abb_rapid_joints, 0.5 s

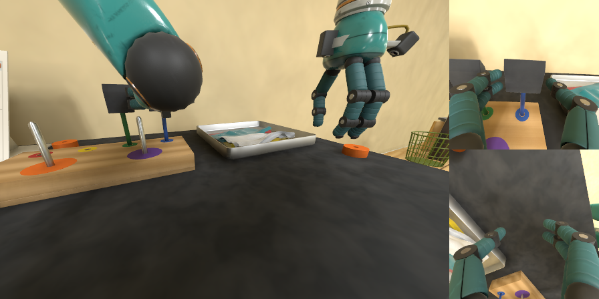R joints 98 70 -59 115 96 -96 -110, 457 -188 112, 1 1 -100, -100 3 -1, 62, tips 0 -40 146, 12 39 147, -12 39 147. L joints 133 36 -126 121 -145 107 58, 576 154 144, 91 40 -14, 40 -91 -1, 72, tips 0 45 146, 12 -44 147, -12 -44 147. Torso joints 409. Base. Head 0 20. Camera 193 0 158, 94 0 -34, 0 -100 0
T_ROB_R: MoveAbsJ [98.0,69.9,-59.5,115.0,95.9,-95.5,-110.4], vmax, fine, tool0;
T_ROB_R: g_MoveTo 62.0;
T_ROB_R: Set_thumb [0.0,-39.9,145.6];
T_ROB_R: Set_index [11.5,39.2,147.0];
T_ROB_R: Set_middle [-11.5,39.1,146.6];
T_ROB_L: MoveAbsJ [133.2,36.1,-126.3,121.0,-145.3,106.8,58.1], vmax, fine, tool0;
T_ROB_L: g_MoveTo 72.2;
T_ROB_L: Set_thumb [0.0,45.2,145.5];
T_ROB_L: Set_index [11.5,-44.1,146.7];
T_ROB_L: Set_middle [-11.5,-44.0,146.8];
Set_torso [409.0];
Set_base [0.0,0.0,0.0];
Set_head [0.0,20.1];

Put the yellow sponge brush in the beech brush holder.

T_ROB_R: MoveAbsJ [100.8,70.2,-59.4,114.6,97.9,-97.0,-91.4], vmax, fine, tool0;
T_ROB_R: g_MoveTo 72.6;
T_ROB_R: Set_thumb [0.0,-45.0,145.6];
T_ROB_R: Set_index [11.5,44.7,146.9];
T_ROB_R: Set_middle [-11.5,44.7,146.6];
T_ROB_L: MoveAbsJ [138.5,34.7,-126.7,125.2,-139.7,107.4,60.7], vmax, fine, tool0;
T_ROB_L: g_MoveTo 72.8;
T_ROB_L: Set_index [11.5,-44.0,146.7];
T_ROB_L: Set_middle [-11.5,-44.2,146.7];
Set_torso [406.4];
Set_base [0.0,0.1,0.0];
